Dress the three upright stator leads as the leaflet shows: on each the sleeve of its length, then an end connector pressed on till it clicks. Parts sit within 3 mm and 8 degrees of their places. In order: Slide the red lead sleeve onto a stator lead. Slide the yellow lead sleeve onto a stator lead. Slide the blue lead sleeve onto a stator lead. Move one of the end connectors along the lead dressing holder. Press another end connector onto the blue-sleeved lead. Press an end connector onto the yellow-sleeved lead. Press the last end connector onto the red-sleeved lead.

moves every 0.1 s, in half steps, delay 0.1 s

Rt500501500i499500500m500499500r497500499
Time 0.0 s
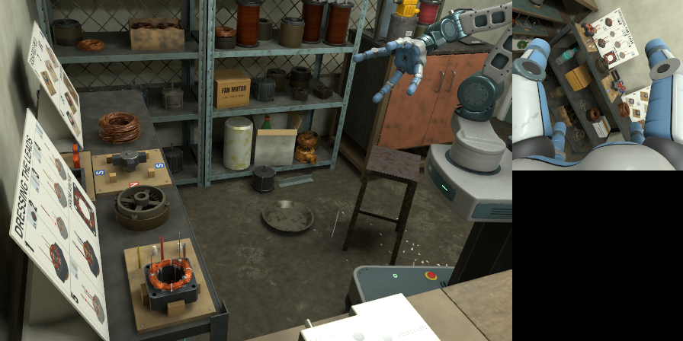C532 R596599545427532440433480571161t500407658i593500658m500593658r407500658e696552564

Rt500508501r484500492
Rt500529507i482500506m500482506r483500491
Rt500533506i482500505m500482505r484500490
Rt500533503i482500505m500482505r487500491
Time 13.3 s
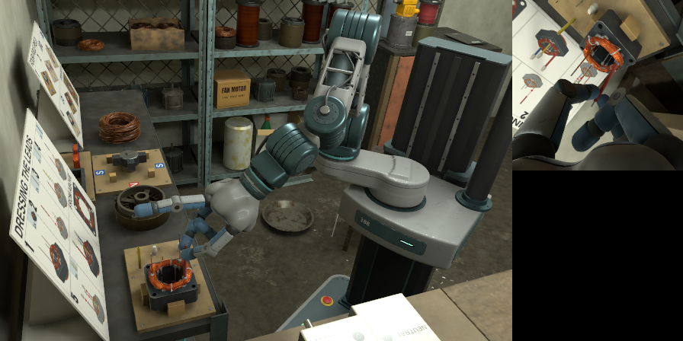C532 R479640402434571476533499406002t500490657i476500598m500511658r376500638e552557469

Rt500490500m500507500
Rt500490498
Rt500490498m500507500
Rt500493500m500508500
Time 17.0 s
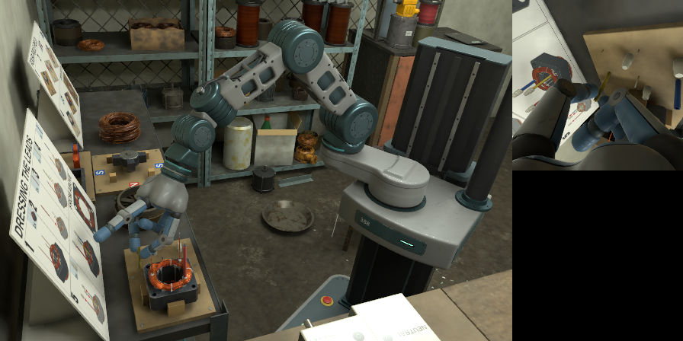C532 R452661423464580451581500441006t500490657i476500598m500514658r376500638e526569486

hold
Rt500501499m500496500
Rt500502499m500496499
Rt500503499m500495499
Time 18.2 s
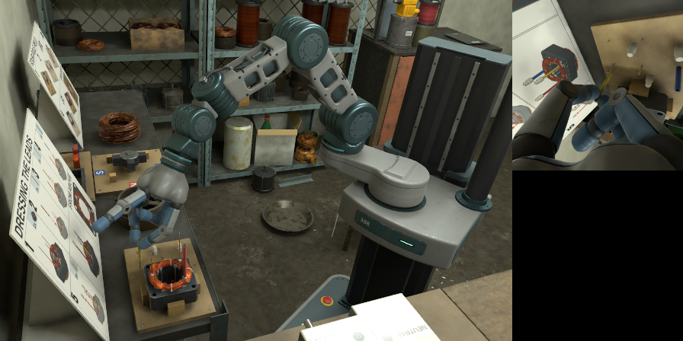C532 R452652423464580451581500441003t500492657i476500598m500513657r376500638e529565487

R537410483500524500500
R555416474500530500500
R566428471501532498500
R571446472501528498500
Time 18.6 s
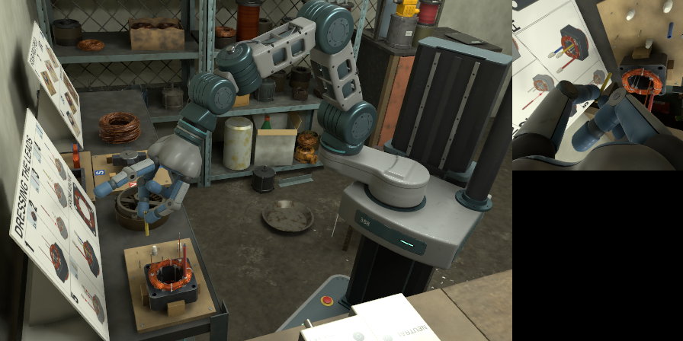C532 R459633420456579457570500429003t500492657i476500598m500513657r376500638e542557488

R568462472500522500500
R552482479502514501500
R536500485503506499500
R518506490
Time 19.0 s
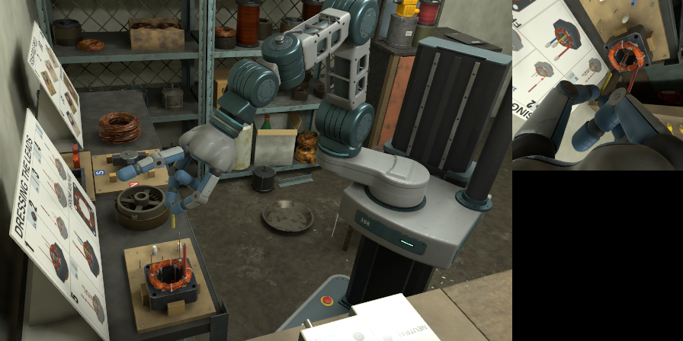C532 R473624415450579465557500418003t500492657i476500598m500513657r376500638e552552488

hold
hold
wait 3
R499502502
R498506503
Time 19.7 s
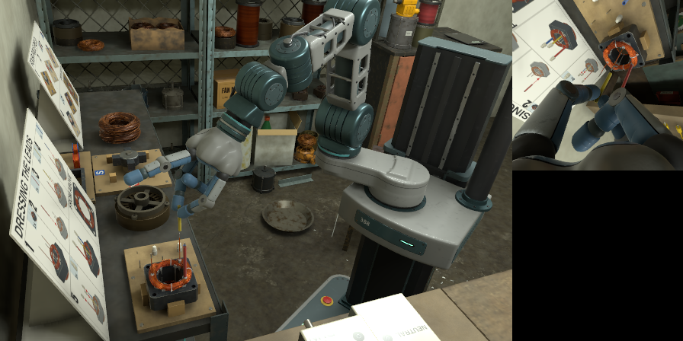C532 R475625414450580466557500418003t500492657i476500598m500513657r376500638e553552487

R499508502
R500508500
R500508500
R500510500
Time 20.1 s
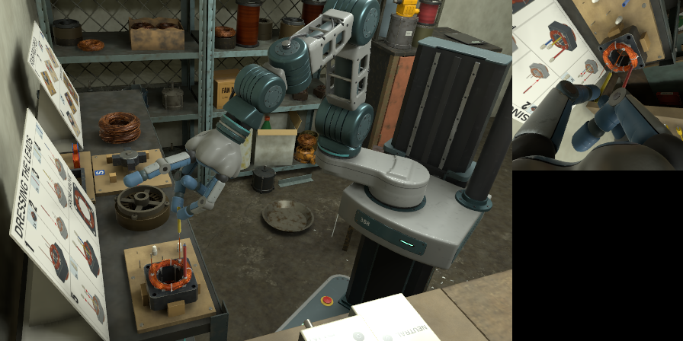C532 R475626414450580466557500418003t500492657i476500598m500513657r376500638e553552487

R499514502
R500520500
R500528500
R500534500
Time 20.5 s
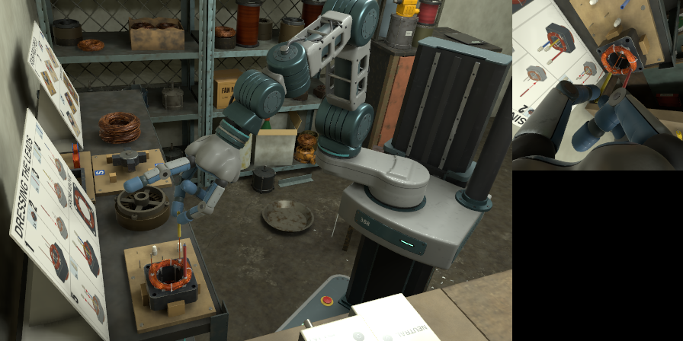C532 R474629414450580466557500418003t500492657i476500598m500513657r376500638e552553486

R502540501
R502542501
R500538500e490512494
R500534500
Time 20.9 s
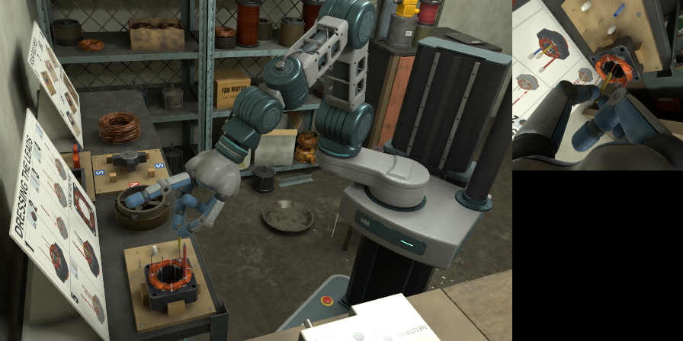C532 R475638414450580466557500418003t500492657i476500598m500513657r376500638e550554484

R501524503
R501518498
hold
R500502500
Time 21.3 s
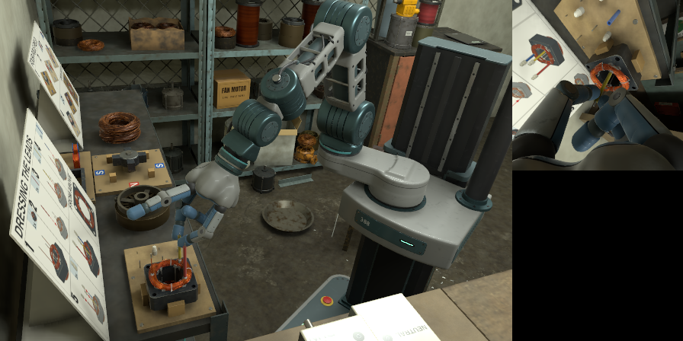C532 R474643414450580466557500418003t500492657i476500598m500513657r376500638e548555483

hold
hold
Rt500490499m500507500
hold
Rt500490498m500507499
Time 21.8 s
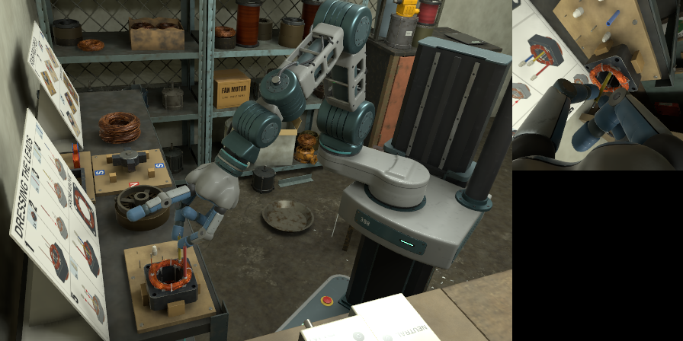C532 R474644414450580466557500418010t500487656i476500598m500516657r376500638e548555483

Rt500491500m500506500
Rt500495501
Rt500498502m500502501
hold
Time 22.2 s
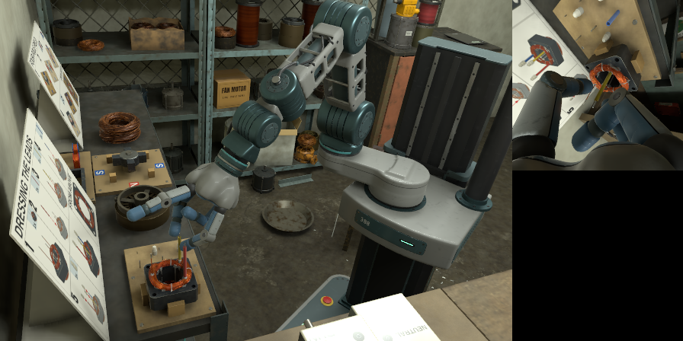C532 R474644414450580466557500418027t500477657i476500598m500523657r376500638e548555483

hold
hold
R500482500
R501466503
R501462510
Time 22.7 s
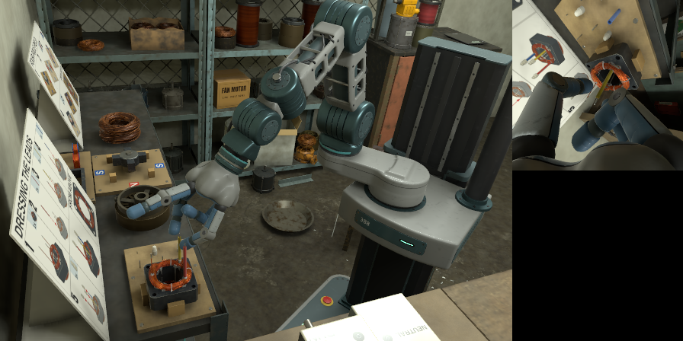C532 R474641414450580466557500418026t500478657i476500598m500523658r376500638e549555483

R501470520500496500500
R501492536497486501500
R502516549496478502500
R501536553495472504500
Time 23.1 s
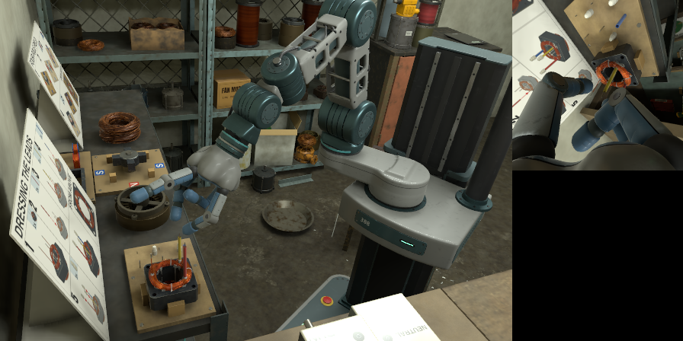C532 R475637420452579462562500422026t500478657i476500598m500523658r376500638e551553489

R502546549495468504500
R501552546495466504500
R500556540493466503500
R498564532493468503500
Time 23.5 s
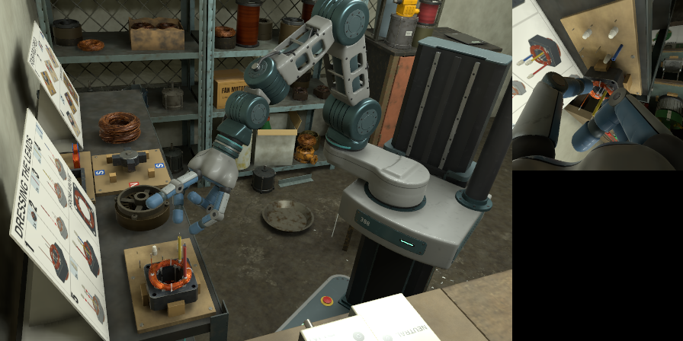C532 R475647430460576449579500439026t500478657i476500598m500523658r376500638e549555497

R495570523495470504500
R492564509496480502500
R493552496
R495534492
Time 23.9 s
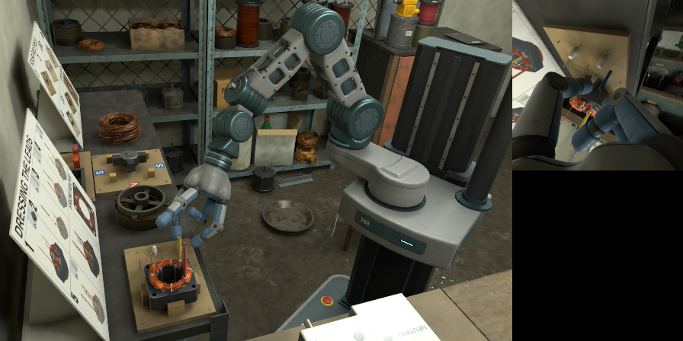C532 R474661433469574440589500454026t500478657i476500598m500523658r376500638e538562499

R497520493500500500500
R499510497
hold
hold
